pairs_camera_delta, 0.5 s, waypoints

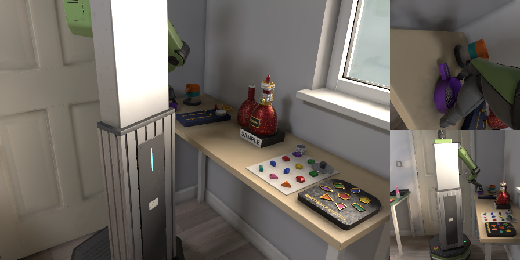R -133 -127 1731, 35 93 8, 64 -30 71, 62, tips 15 -7 124, 15 98 126, 6 43 74, -10 40 66. Base. Camera 1378, 2 -91 -41

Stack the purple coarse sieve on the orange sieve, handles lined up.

position x=+0 y=+0 z=-1 rotation rx=+0.0 ry=+0.1 rz=+0.1 grip=-7 thumb thumb_x=+0 thumb_y=+5 thumb_z=+0 index index_x=+0 index_y=-1 index_z=-1 middle middle_x=+0 middle_y=+0 middle_z=-1 ring ring_x=+0 ring_y=+0 ring_z=+0
